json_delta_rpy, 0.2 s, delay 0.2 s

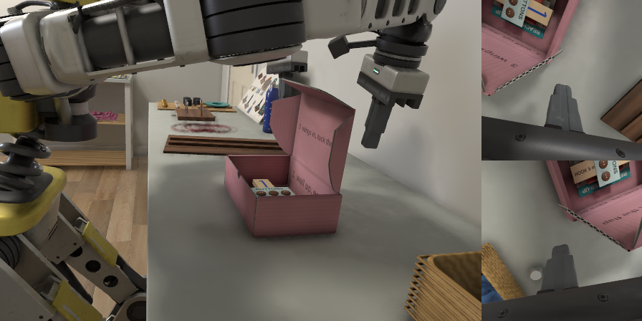R 529 -218 975, -1 18 -98, 7 98 18, 0. L 495 132 974, 1 -17 -98, -26 95 -17, 0. Base. Camera 215 -724 1098, 20 93 -30, 98 -18 8

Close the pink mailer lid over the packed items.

{"right": {"position": {"x": -1.3, "y": 20.1, "z": -0.3}}, "left": {"position": {"x": 1.7, "y": -20.3, "z": 0.1}, "rotation": {"roll": 0.0, "pitch": 0.0, "yaw": -0.2}}}
